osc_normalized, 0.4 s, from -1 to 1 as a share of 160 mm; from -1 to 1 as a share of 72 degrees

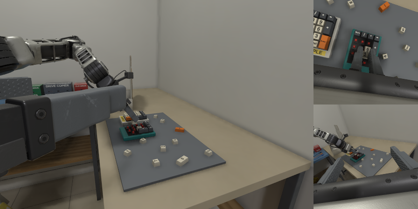R 374 -127 265, 44 89 -7, 90 -45 0, 110. L 428 291 78, 55 17 -82, 31 -95 1, 15. Camera 449 -287 299, 10 95 -28, 99 -10 2

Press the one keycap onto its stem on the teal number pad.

[0.000, 0.000, 0.000, 0.000, 0.000, 0.000, -1.00, -0.044, 0.144, -0.062, 0.003, 0.003, -0.028, 0.77]
